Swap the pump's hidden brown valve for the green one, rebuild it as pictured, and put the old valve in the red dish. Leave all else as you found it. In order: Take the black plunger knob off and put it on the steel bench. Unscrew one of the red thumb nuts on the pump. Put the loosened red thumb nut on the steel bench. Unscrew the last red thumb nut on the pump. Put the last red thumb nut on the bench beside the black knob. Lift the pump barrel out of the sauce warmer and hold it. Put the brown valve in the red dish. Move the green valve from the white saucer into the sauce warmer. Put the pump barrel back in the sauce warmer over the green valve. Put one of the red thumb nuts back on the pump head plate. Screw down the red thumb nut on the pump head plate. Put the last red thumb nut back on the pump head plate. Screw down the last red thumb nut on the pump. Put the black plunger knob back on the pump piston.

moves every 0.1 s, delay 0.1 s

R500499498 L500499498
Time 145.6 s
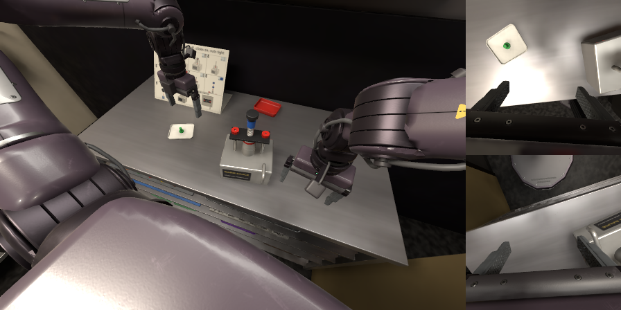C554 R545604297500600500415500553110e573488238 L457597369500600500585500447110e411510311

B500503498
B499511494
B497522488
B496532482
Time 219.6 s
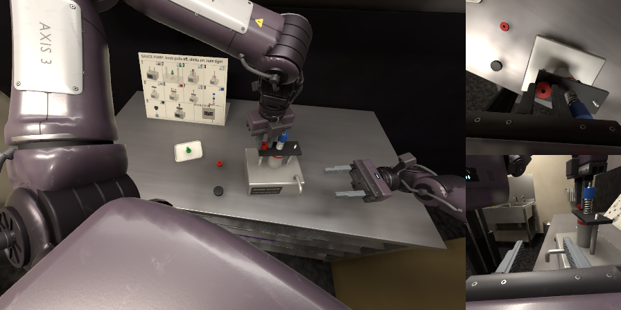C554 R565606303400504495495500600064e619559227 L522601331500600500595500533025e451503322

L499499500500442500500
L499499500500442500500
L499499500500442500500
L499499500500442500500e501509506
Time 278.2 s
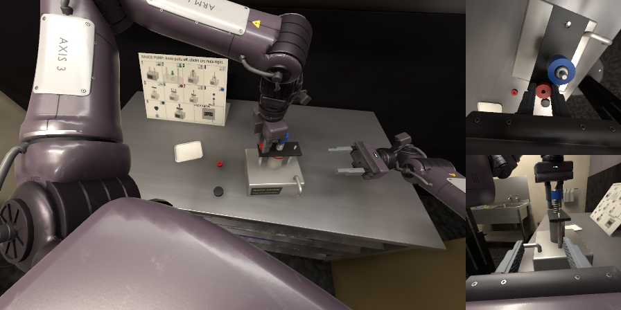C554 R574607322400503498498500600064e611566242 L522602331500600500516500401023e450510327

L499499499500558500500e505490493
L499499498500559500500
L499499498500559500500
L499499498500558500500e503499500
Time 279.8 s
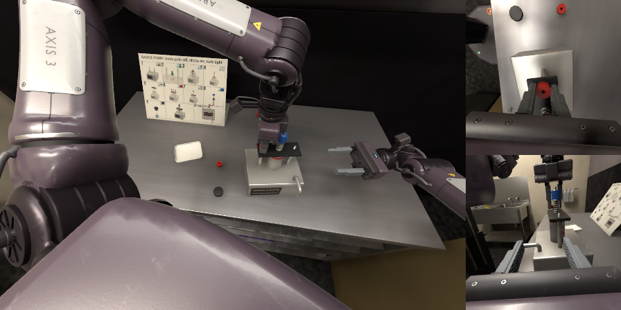C554 R574607322400503498497500600064e611566242 L522602331500600500528500596023e450505324

L497500499500558500500e503502501
L497500499501557500500
L498500499501551500510
L498500499500529500509
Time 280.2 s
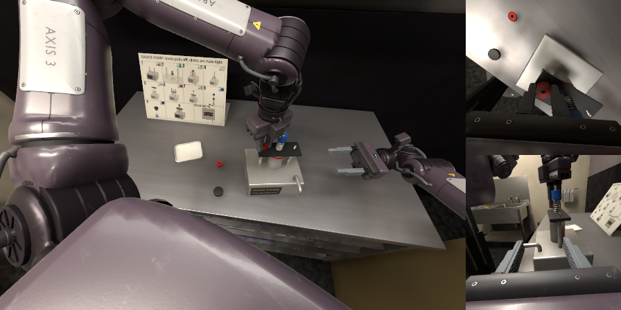C554 R574607322400503498498500600064e611566242 L522602331500600500592500538023e450505323

L498500500500503500500
L498500500501474500500
L499499499500452500500
L499499499500443500500
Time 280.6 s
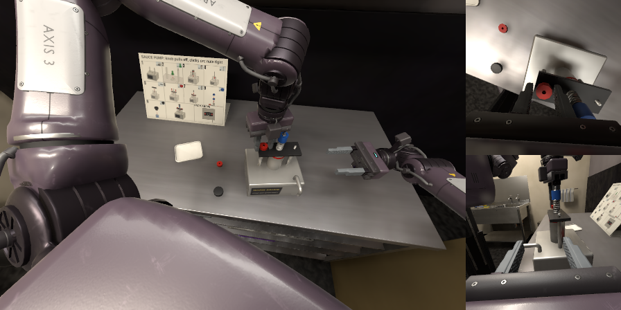C554 R574607322400503498498500600064e611566243 L522602331500600500595500531033e451505323

L499499500500442500500
L499499500500442500500e501509507
L499499499500441500500
L499499499500441500500
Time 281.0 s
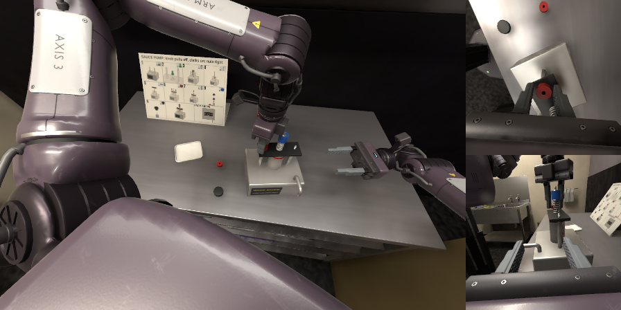C554 R574607322400503498498500600064e611566242 L521602331500600500537500593032e450510327

L499499499500442500500e502509505
L499499499501442500500e503501500
L499500499501442500500e503499500
L500500498500442500500
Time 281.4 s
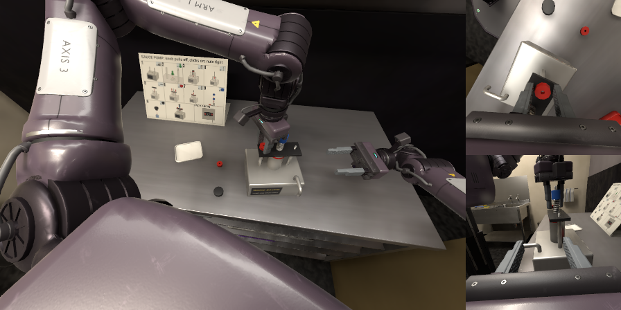C554 R574607322400503498498500600064e611566242 L521602331500600500450500586032e449512328

L500499499500442500500e503500500
L499500500500442500500e502498499
L499499499500442500500e502501501
L499499498500442500500e502499500
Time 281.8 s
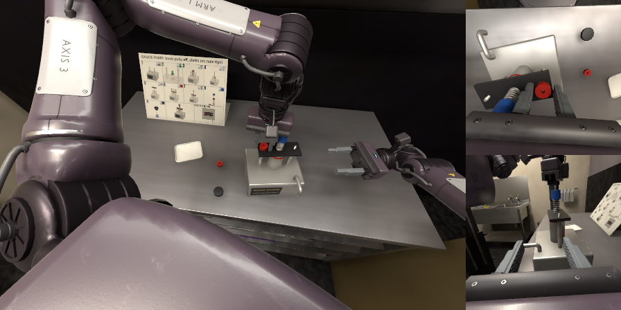C554 R574607322400503498498500600064e611566242 L522602331500600500401500515032e449512329

L499499499501441500500
L499500499500442500500e503500500
L499500499500442500500e502498499
L499499499500442500500
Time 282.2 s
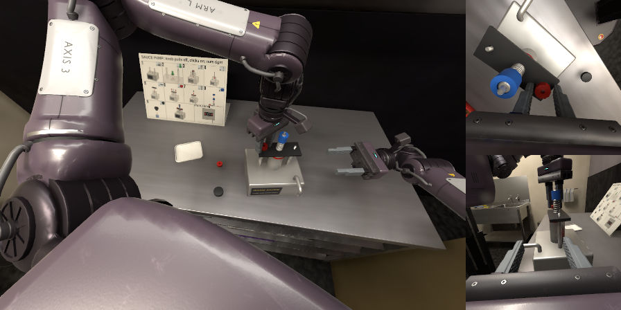C554 R574607322400503498498500600064e611566243 L522602331500600500427500432032e449513329

L499499499500442500500e502500500
L499499500500442500500e503497499
L499499499500442500500e502501501
L499500498500441500500e502500500
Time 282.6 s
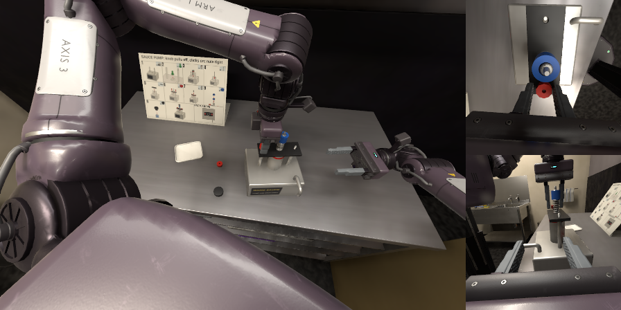C554 R574607322400503498498500600064e611566242 L522602331500600500507500400032e449512328

L499500499500443500484
L499499499500455500500e502504503
L499500499500469500500
L499499499501484500500
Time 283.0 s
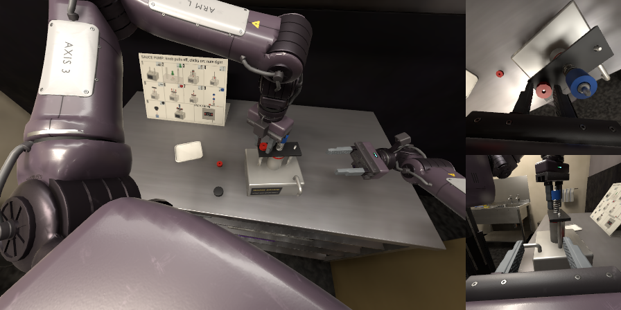C554 R574607322400503498498500600064e611566242 L521602331500600500578500437032e449513329

hold
L499499500500499500500
hold
L499499500500500500490
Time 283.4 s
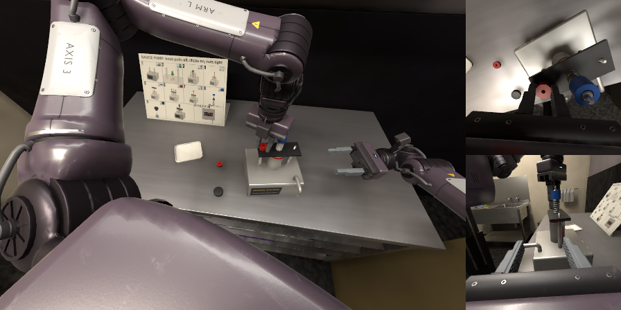C554 R574607322400503498498500600064e611566243 L522602331500600500586500449023e449514330

hold
hold
L499499500500514500500
L498499500500529500500
L499499499500543500500e503492495
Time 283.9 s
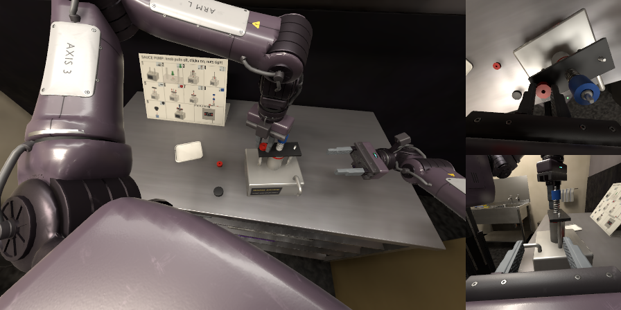C554 R574607322400503498498500600064e611566243 L522602331500600500581500442023e449514330

L499500499501553500500
L499500499501558500500e504490494
L499500499500559500500
L499500499500558500500e505491494
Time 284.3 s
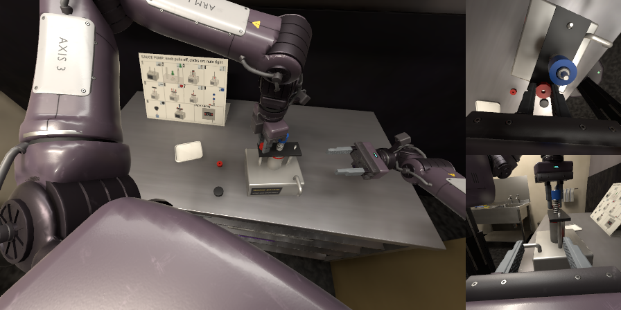C554 R574607322400503498498500600064e611566242 L522602331500600500519500402023e450510327

L499500499500558500500
L499500499500559500500e505490493
L499500499500558500500e504497498
L499500499500558500500
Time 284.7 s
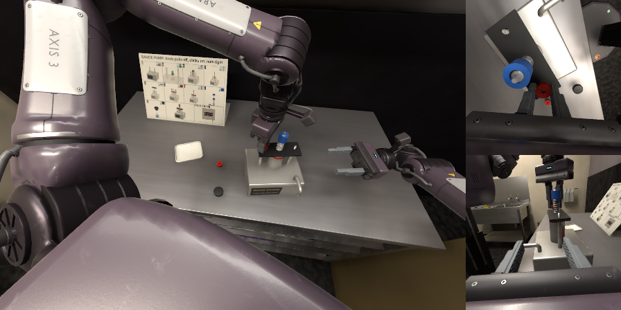C554 R574607322400503498498500600064e611566243 L522602331500600500435500424023e451506324

L499500499500558500500e502503502
L498500498500558500500
L498500498500558500500e503501501
L498500498500559500500e503502502
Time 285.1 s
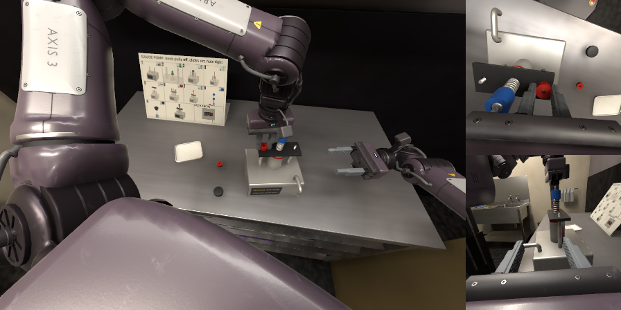C554 R574607322400503498498500600064e611566242 L522602331500600500400500503023e451505324

L498500498500559500500
L498500498500558500500e503502501
L498500499500558500500
L498500499500558500500e503503502
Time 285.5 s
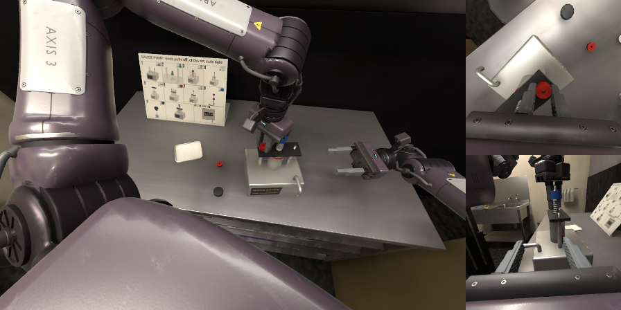C554 R574607322400503498498500600064e611566242 L522602331500600500440500580023e450505324

L498500499500558500500
L498500499500558500500e503501502
L498500499500558500500
L498500499500558500500e503501500
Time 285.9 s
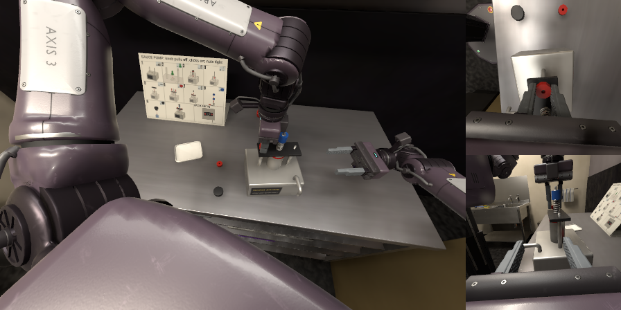C554 R574607322400503498498500600064e611566243 L522602331500600500525500597023e450505324

L498500499500558500500e502503502
L498500499500559500500
L498500499500554500510
L498500500501531500509
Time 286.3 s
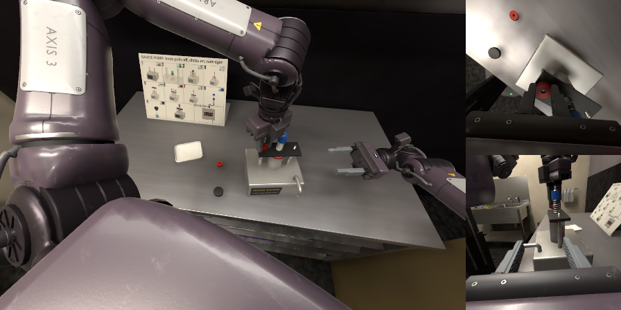C554 R574607322400503498498500600064e611566242 L522602331500600500592500540023e451505323

L498500500501504500500
L498500500500474500500
L499499499500452500500
L499499499500443500500
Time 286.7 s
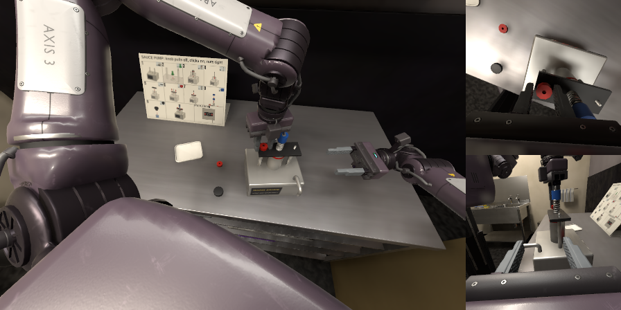C554 R574607322400503498498500600064e611566243 L521603331500600500595500531032e451505323

L499499499500442500500e501510507
L500499500500442500500
L500499499501442500500
L499500499501442500500
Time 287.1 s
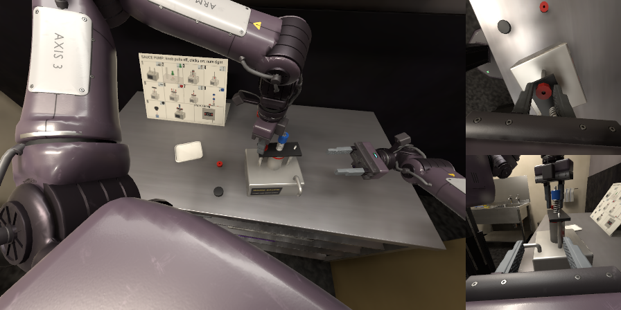C554 R574607322400503498498500600064e611566243 L522602331500600500536500593032e450509327

L499500499500442499500e500509505
L499500499500442499500
L499499499500442500500e503500500
L499499499500442500500
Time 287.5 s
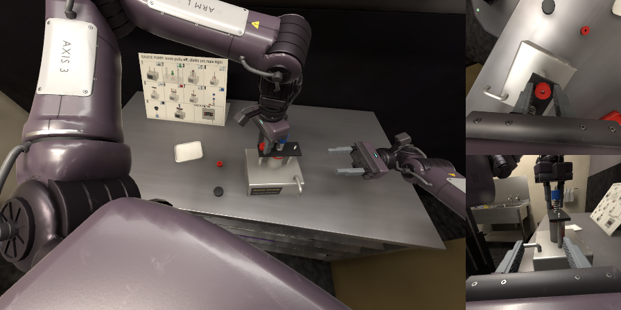C554 R574607322400503498498500600064e611566242 L522602331500600500450500587032e449513329

L500499499500442500500e503499500
L499500499500441500500e504497499
L499499499501441500500
L499500499500442500500e503501500
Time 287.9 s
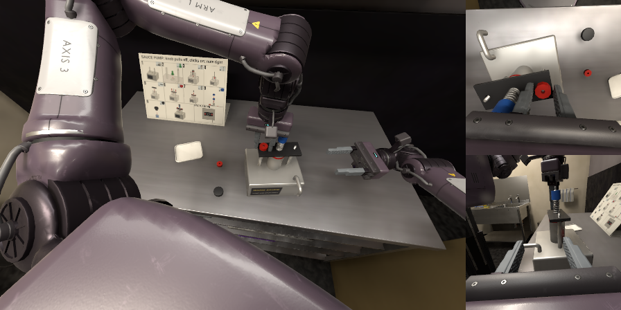C554 R574607322400503498498500600064e611566243 L522602331500600500401500515032e449512329

L499500499500442500500e503499499
L499499499500442500500e502502501
L499499499500442500500e503499500
L499499499500442500500
